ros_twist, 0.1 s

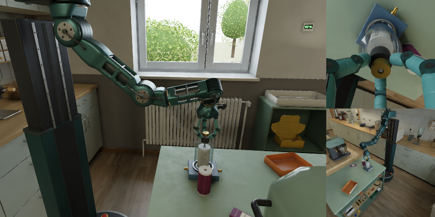R 556 210 215, 0 -1 -100, 31 -95 0, 33, tips 0 -26 152, 21 12 152, -20 12 152. Base. Camera 680 -601 640, -35 87 -35, 93 38 0

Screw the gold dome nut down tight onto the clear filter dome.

twist: {linear: {x: 0.002, y: -0.003, z: -0.005}, angular: {x: -0.04, y: -0.03, z: 1.87}}
gripper: {position: 0.032}
thumb: {thumb_x: 0.000, thumb_y: 0.000, thumb_z: 0.000}
index: {index_x: -0.012, index_y: 0.006, index_z: 0.001}
middle: {middle_x: 0.000, middle_y: 0.000, middle_z: 0.000}
cmd_vel: {linear: {x: 0.000, y: 0.000}, angular: {z: 0.00}}
